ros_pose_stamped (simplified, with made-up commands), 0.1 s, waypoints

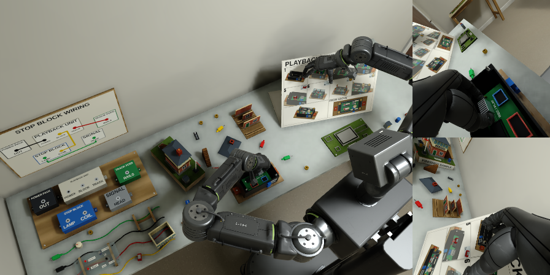R 473 -301 1111, 0 0 -100, 82 57 0, 81, tips 13 -10 103, 18 89 104, 3 90 105, -11 90 102, -24 88 86. L 374 49 898, -3 1 -100, 16 99 1, 12, tips 13 -23 105, 13 -57 105, 5 -37 53, -9 -36 47, -18 -35 43. Base. Camera 49 608 2256, 37 -32 -87, -63 -78 2
right_pose: {position: {x: 0.4728, y: -0.3006, z: 1.1106}, orientation: {x: 0.461, y: 0.887, z: 0.001, w: 0.000}}
right_gripper: {position: 0.0806}
right_thumb: {thumb_x: 0.0125, thumb_y: -0.0104, thumb_z: 0.1033}
right_index: {index_x: 0.0177, index_y: 0.0890, index_z: 0.1043}
right_middle: {middle_x: 0.0033, middle_y: 0.0896, middle_z: 0.1053}
right_ring: {ring_x: -0.0105, ring_y: 0.0899, ring_z: 0.1022}
right_little: {little_x: -0.0237, little_y: 0.0878, little_z: 0.0858}
left_pose: {position: {x: 0.3741, y: 0.0487, z: 0.8984}, orientation: {x: -0.078, y: -0.997, z: -0.006, w: 0.015}}
left_gripper: {position: 0.0115}
left_thumb: {thumb_x: 0.0128, thumb_y: -0.0231, thumb_z: 0.1048}
left_index: {index_x: 0.0132, index_y: -0.0570, index_z: 0.1052}
left_middle: {middle_x: 0.0053, middle_y: -0.0374, middle_z: 0.0531}
left_ring: {ring_x: -0.0087, ring_y: -0.0360, ring_z: 0.0473}
left_little: {little_x: -0.0182, little_y: -0.0347, little_z: 0.0426}
base: {forward: 0.0000, left: 0.0000, turn_left: 0.000}

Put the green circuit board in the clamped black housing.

right_pose: {position: {x: 0.4720, y: -0.2997, z: 1.1103}, orientation: {x: 0.461, y: 0.887, z: 0.001, w: 0.000}}
left_pose: {position: {x: 0.3736, y: 0.0490, z: 0.8986}, orientation: {x: -0.078, y: -0.997, z: -0.006, w: 0.015}}
left_gripper: {position: 0.0178}
left_thumb: {thumb_x: 0.0128, thumb_y: -0.0175, thumb_z: 0.1048}
left_index: {index_x: 0.0132, index_y: -0.0611, index_z: 0.1052}
left_middle: {middle_x: 0.0053, middle_y: -0.0364, middle_z: 0.0561}
left_ring: {ring_x: -0.0087, ring_y: -0.0360, ring_z: 0.0483}
left_little: {little_x: -0.0182, little_y: -0.0337, little_z: 0.0446}
base: {forward: 0.0000, left: -0.0008, turn_left: 0.000}
